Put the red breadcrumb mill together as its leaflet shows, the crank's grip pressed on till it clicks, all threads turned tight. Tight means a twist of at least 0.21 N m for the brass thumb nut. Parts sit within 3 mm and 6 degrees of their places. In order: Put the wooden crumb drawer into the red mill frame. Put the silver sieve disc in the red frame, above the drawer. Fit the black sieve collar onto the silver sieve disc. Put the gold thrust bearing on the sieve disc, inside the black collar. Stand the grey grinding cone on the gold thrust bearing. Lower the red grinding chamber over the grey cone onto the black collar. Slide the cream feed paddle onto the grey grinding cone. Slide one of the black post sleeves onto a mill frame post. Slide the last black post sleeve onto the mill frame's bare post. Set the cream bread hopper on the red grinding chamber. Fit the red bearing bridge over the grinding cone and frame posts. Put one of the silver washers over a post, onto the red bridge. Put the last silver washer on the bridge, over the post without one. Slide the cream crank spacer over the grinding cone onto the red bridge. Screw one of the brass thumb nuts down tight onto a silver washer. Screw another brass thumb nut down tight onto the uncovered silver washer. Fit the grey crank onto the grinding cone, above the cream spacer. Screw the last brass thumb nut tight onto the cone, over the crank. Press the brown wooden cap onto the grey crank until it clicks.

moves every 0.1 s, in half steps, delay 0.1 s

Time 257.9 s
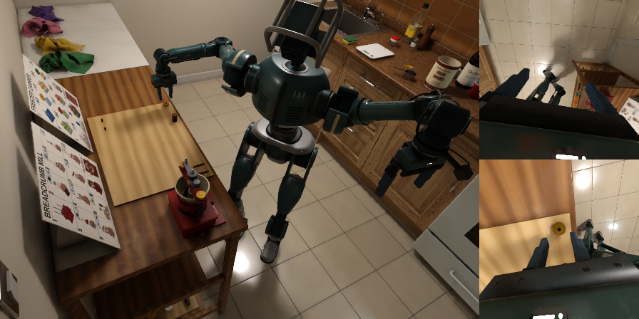C545 R430737580501600499588500548043e496680613 L611644375500600499405499469110e648622432

R500522502e496482502
R500506500500500502500
hold
hold
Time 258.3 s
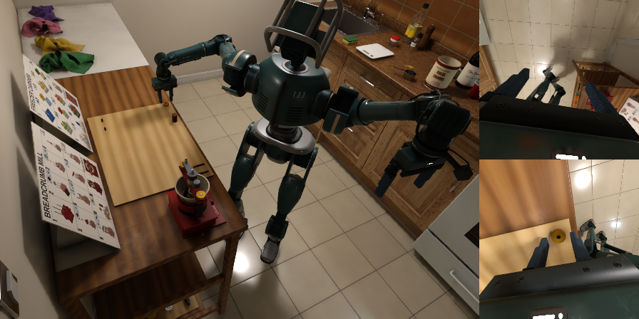C545 R430741580500600499589500546043e496677614 L611644375500600499405499469110e648622432

hold
R500512498500498500500e496492500
R500524496e494492500
R500526498e488490498
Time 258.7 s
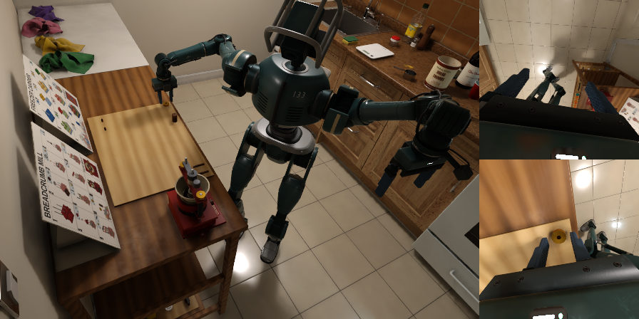C545 R430742580500600499588500547043e496676614 L611644375500600499405499469110e648622432

R498522500e494492500
R500514500e496492500
hold
R500500500
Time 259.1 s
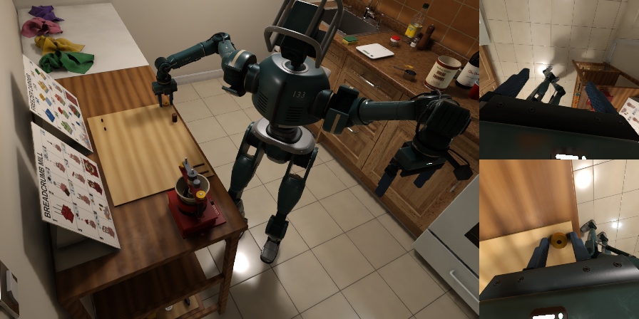C545 R430746580500600499588500547043e495674613 L611644375500600499405499469110e648622432

hold
R500500500500500500460
R500500500500500500460
R500500500500500500460
R500500500500500500466
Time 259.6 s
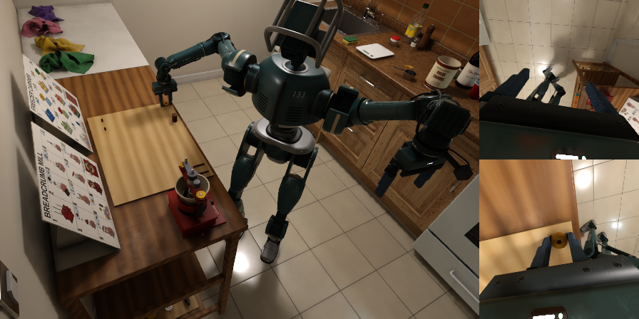C545 R429746580500600499588500547030e495674613 L611644375500600499405499469110e648622432

hold
hold
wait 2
R500484500e500480502
R500464496500496500500e496458502
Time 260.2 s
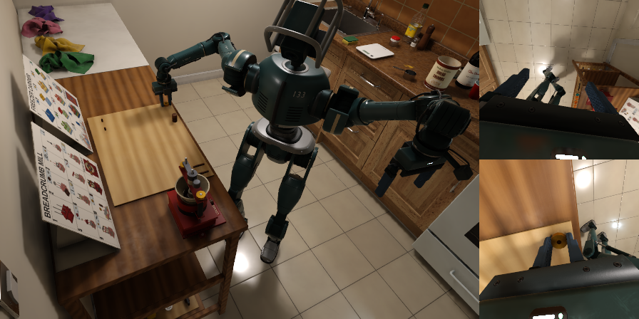C545 R430746580500600499588500547028e495674613 L611644375500600499405499469110e648622432

R502448474500476500500
R504444450500456498500
R508452430500438498500
R508462418500426500500e464492490
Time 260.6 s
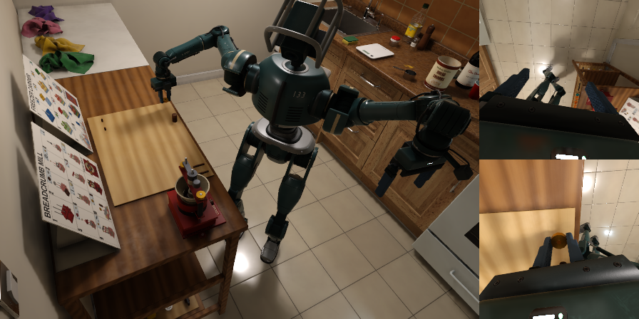C545 R430735573500600500575500566028e492666613 L611644375500600499405499469110e648622432

R508466412498420500500e454500484
R508468410498418498500e450498484
R510470412500418498500e442500478
R510468412500420500500e440500472
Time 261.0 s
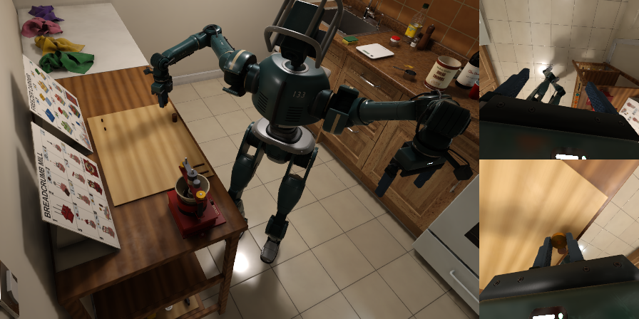C545 R432728554501600500525500597028e483665610 L611644375500600499405499469110e648622432

R508468410498420500500e436500468
R510468410498420500500e434504462
R508468410498420500500e430504454
R508468412500420500500e430506450
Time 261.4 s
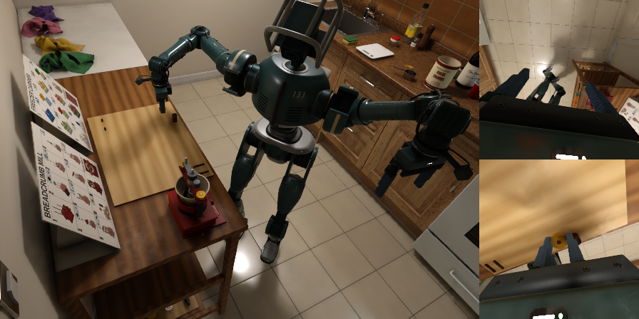C545 R435721535500600500465500594028e469665604 L611644375500600499405499469110e648622432

R510468412500420500500
R510468412500420498500
R512468412498420498500
R512470414498420498500
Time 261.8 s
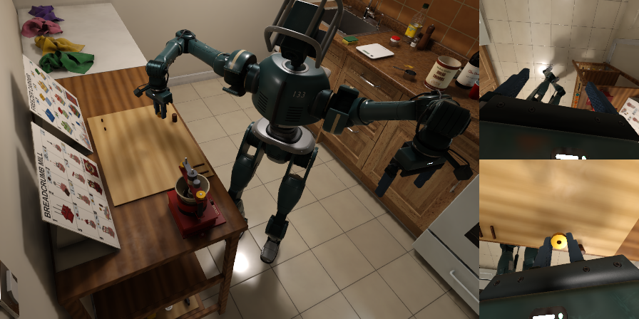C545 R437714516500600500418500557028e454666591 L611644375500600499405499469110e648622432

R514468416498420500500
R518468418500420500500
R520468418500418500500
R522468420498418500500
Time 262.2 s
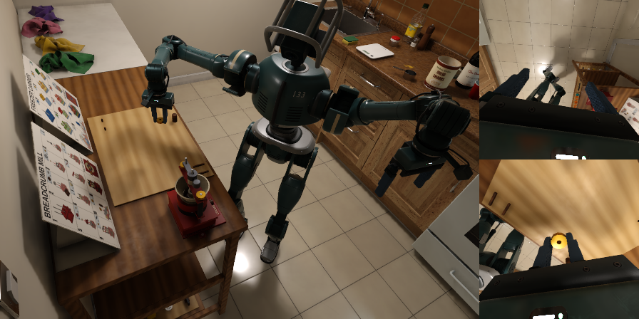C545 R440707498500600500400500500028e442666574 L611644375500600499405499469110e648622432

R524468422498420500500
R526468424500420500500e476488414 Le500500502
R528468424500420500500e482480414
R530468426500420500500
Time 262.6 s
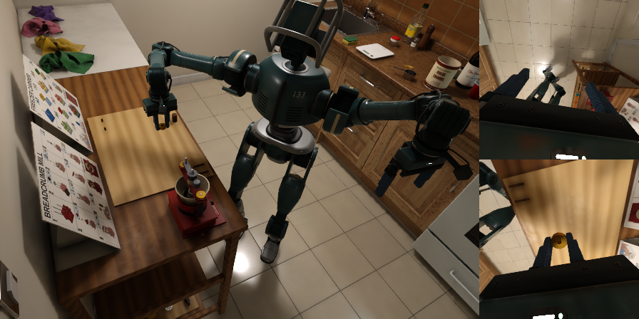C545 R446700481500600500418500443028e435665555 L611644375500600499405499469110e648622432

R534470430500418500500
R536468430498418500500
R536468430498420500500
R538468430500420500500e508476420
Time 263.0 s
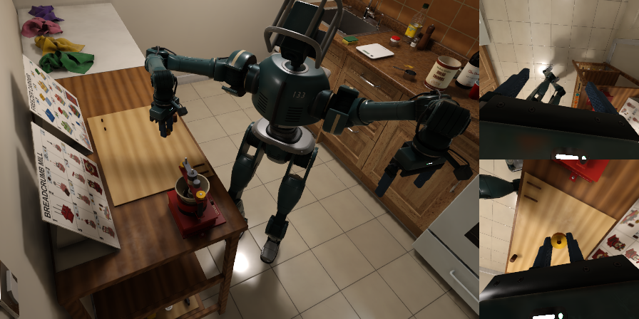C545 R453693466499600500465500406028e433662537 L611644375500600499405499469110e648622432

R538468432500418500500e514460426
R538468432498418500500e518458432
R538468432498418498500e522458436
R538468432500418500500e528460432
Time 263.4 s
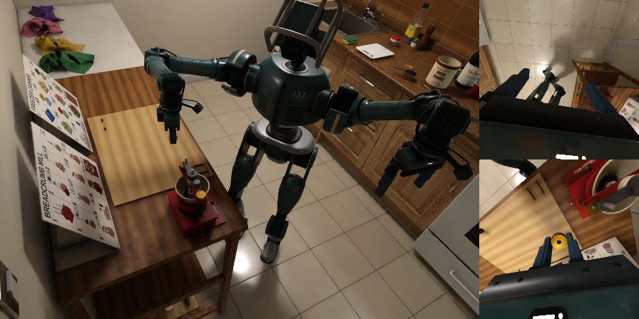C545 R461686451500600499525499403028e436655521 L611644375500600499405499469110e648622432

R538468434498420500500e532458436
R540468432498420500500e536464436
R538468432498418500500e540470436
R538468432498418500500e544468438
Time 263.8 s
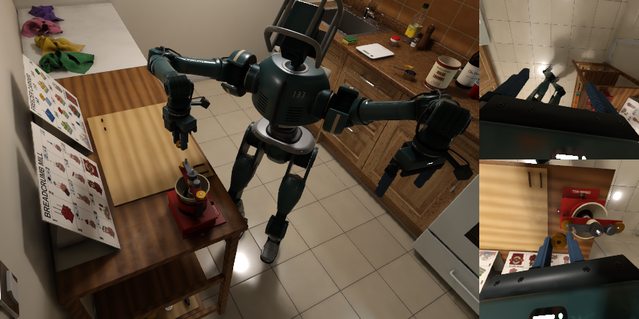C545 R470679437500600499575499434028e443646507 L611644375500600499405499469110e648622432

R538468432498418500500e548472438
R538476436500420500500e550484438
R532510446500434500500
R524544460498450500500
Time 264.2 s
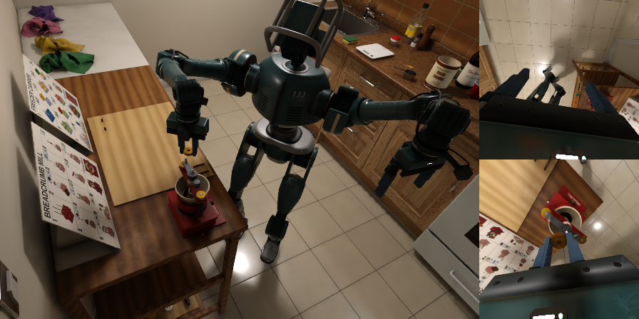C545 R478674423501600499599499487028e453641493 L611644375500600499405499469110e648622432

R512552478498472500500
R504542494
R500522500
hold
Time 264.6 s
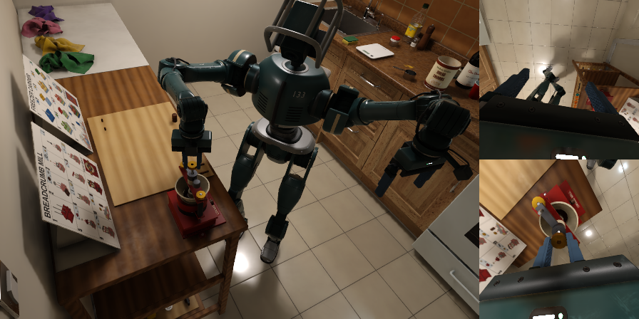C545 R480684419501600499600499505028e455646488 L611644375500600499405499469110e648622432

R500500500
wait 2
R500504502
R500508502
R500510502
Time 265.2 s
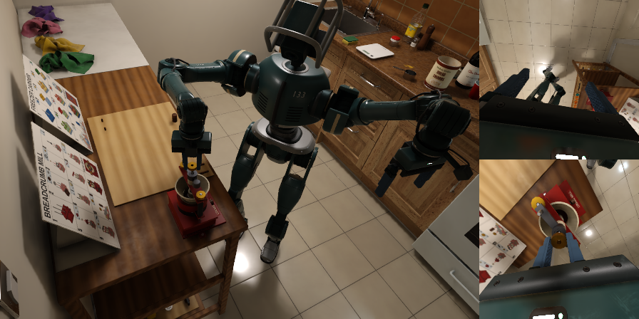C545 R480684419501600499600499505028e455646488 L611644375500600499405499469110e648622432

R500510500
R500508500
R500506500
R500504500
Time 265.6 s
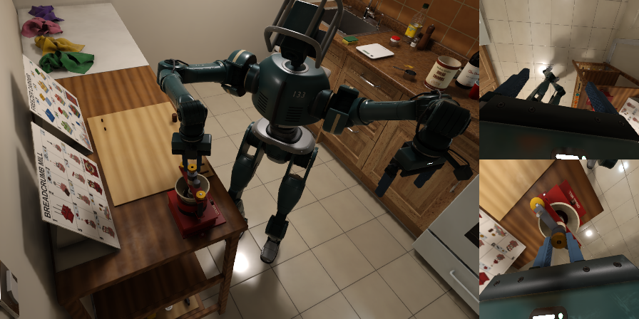C545 R480686419501600499600499505028e454647488 L611644375500600499405499469110e648622432

hold
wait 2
R500502500
R500506500
R500510500
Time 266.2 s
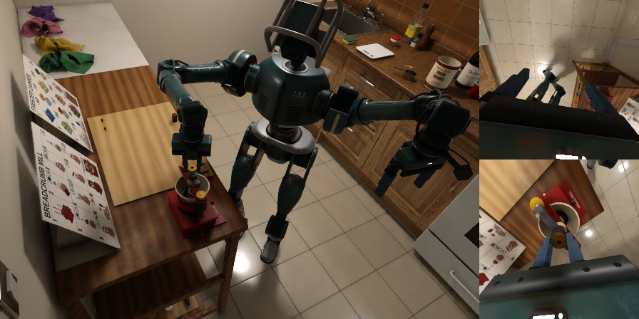C545 R480687419501600499600499505028e454648489 L611644375500600499405499469110e648622432

R500510500500506500500
R500506500500548498500
R500504500502592498500
R500504500502614498500
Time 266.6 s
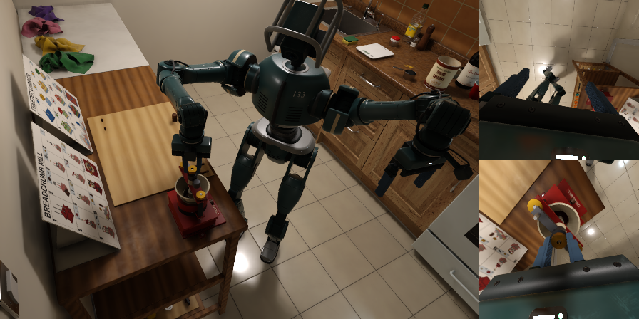C545 R480688419501600498600499491028e454648489 L611644375500600499405499469110e648622432

R500504500502618498500e502488504
R500504500502620498500
R498504500502620498500
R498504502500620498500
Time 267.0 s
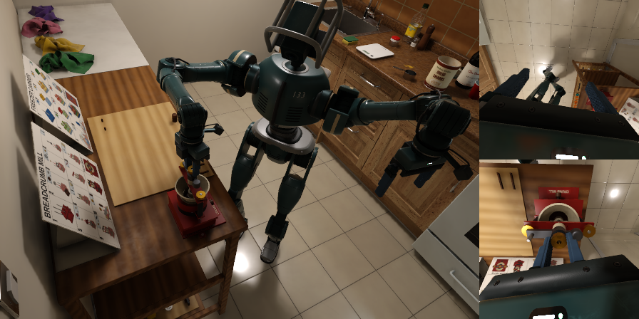C545 R480688419501600499558498419028e454646489 L611644375500600499405499469110e648622432

R498504502500620500500
R498504502502618500500e502484504
R500504502502618498500
R500504502502620498500
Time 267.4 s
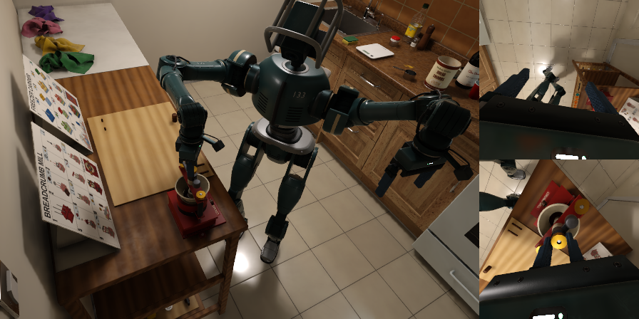C545 R480688419501600499475499403028e454643490 L611644375500600499405499469110e648622432

R500504502502620500500
R500504502502618498500
R500504502502618498500e506482504
R500504502502618498500
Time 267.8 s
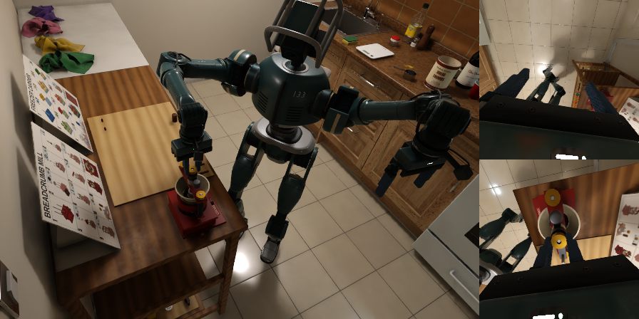C545 R480689419501600498410500457027e455641491 L611644375500600499405499469110e648622432

R500504500502618498500
R500502500502618498500
R500502500502620496500
R500502500502618496500
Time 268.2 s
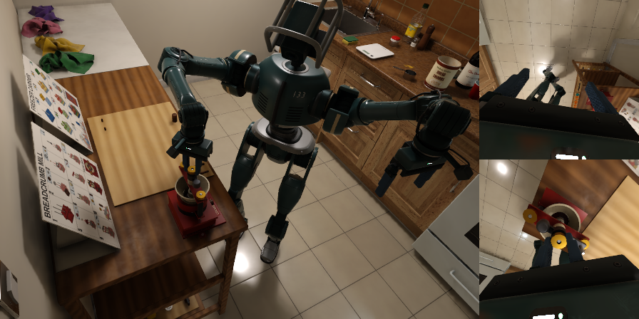C545 R480689419500600498409501542027e456637491 L611644375500600499405499469110e648622432

R500502500502618496500e508480504
R500502500500618498500
R498502500500618498500
R498502500500618498500
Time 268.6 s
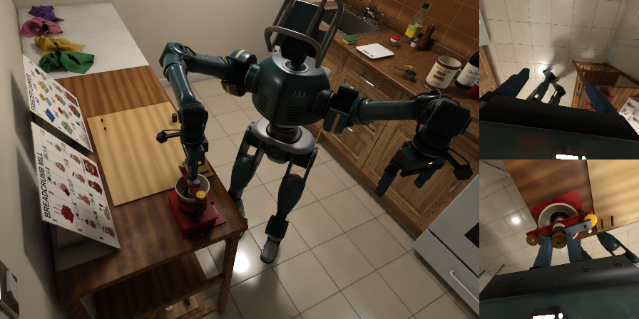C545 R481689419501600499475501597027e458633491 L611644375500600499405499469110e648622432

R498502500500618498500
R498502500502618498500
R498502500502610498500
R498502500500570498500e510484502
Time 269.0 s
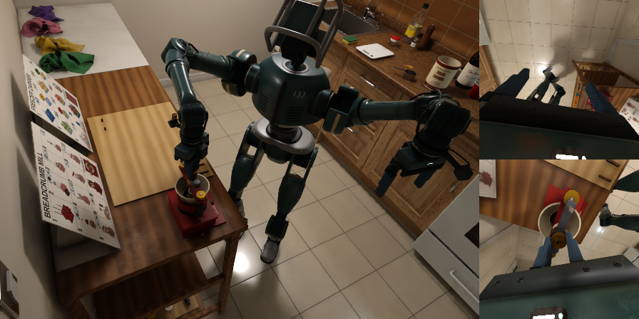C545 R481689419501600499558500581027e460630492 L611644375500600499405499469110e648622432

R498502500500526498500
hold
hold
R498502500500498500510
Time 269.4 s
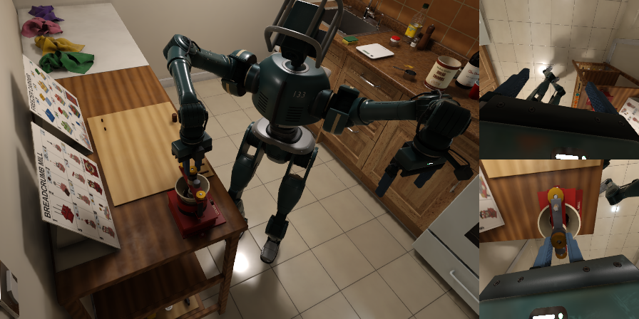C545 R481689419501600498581500559027e462627492 L611644375500600499405499469110e648622432

hold
hold
hold
R502498500500492500500
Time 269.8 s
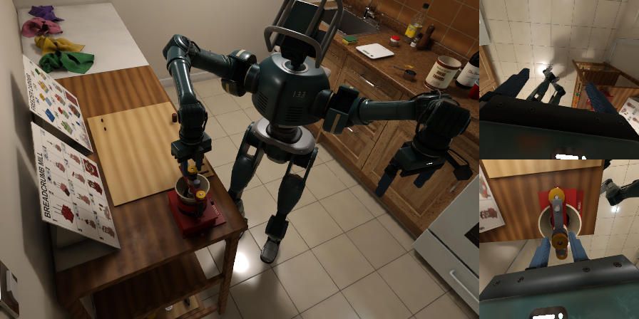C545 R480689419501600499580500559037e462628492 L611644375500600499405499469110e648622432

R500500500500454500500
R500500500500410500500
R498500500500390500500
R500500502500388502500
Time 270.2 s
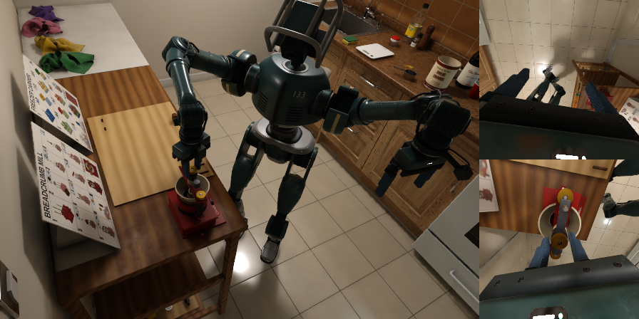C545 R480689419501600499556500583037e460630492 L611644375500600499405499469110e648622432

R500502502498386502500
R500502500498386500500
R500500500500386500500
R500500500500386502500
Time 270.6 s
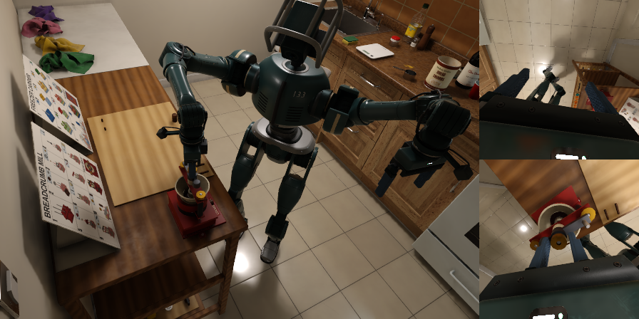C545 R480689419502600499475502597037e458634492 L611644375500600499405499469110e648622432

R500502500498386502500e496510498
R500500500498386500500
R502500500500386500500
R500500500500386502500
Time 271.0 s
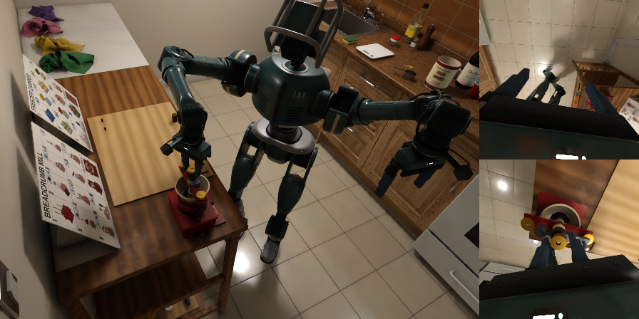C545 R480689419501600499411502546037e456637491 L611644375500600499405499469110e648622432

R500500500498386500500
R500500500498388500500
R500502500498388500500
R500502500500386502500
